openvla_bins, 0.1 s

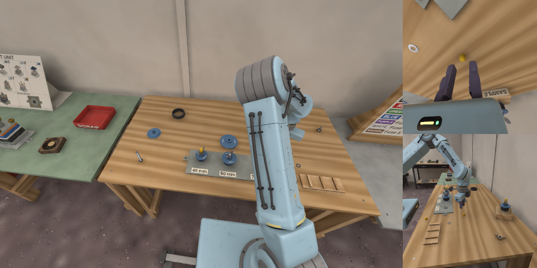R 346 22 755, -1 66 75, -82 -44 37, 26. Base. Camera 652, 0 -66 -76

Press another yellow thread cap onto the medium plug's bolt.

131 131 133 127 126 126 93 128 128 128
